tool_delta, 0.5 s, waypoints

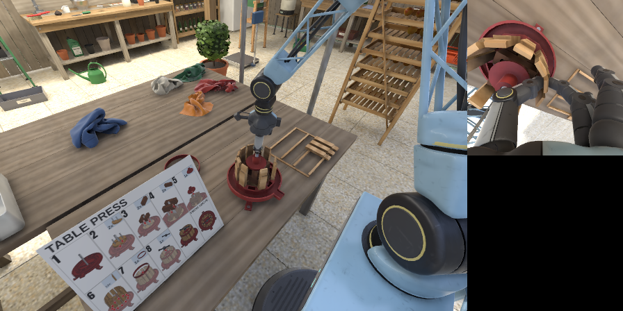R 112 574 651, 2 100 9, 24 -9 97, 2, tips 0 -13 175, 30 94 176, 0 12 178, -30 95 176. Camera 744, 1 70 72, 100 -2 0

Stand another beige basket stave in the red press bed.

R500500499500500500503t500499500i500500500m500501500r500500500
